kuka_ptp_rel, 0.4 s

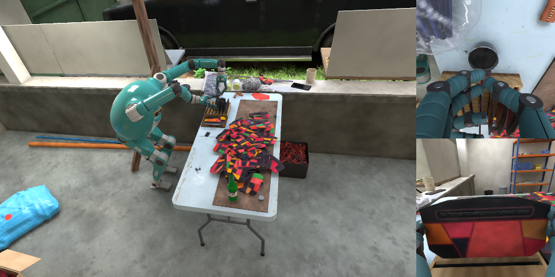R joints 149 -1 -123 86 39 -90 -132, 593 173 108, 100 1 -6, 1 -100 1, 126, tips 0 -86 139, 12 83 141, -12 85 140. L joints 102 81 -55 78 -71 91 24, 593 324 92, 1 -34 -94, 100 1 1, 0, tips 0 6 144, 12 -9 146, -12 -9 146. Torso joints 287. Base. Camera 1077 -1576 1312, -25 71 -66, 97 23 -11

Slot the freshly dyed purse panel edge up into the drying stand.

R: PTP_REL {A1 -2.91, A2 -0.97, A3 -0.65, A4 -1.41, A5 -1.92, A6 -0.62, A7 4.00}
L: GRIP(0.5)
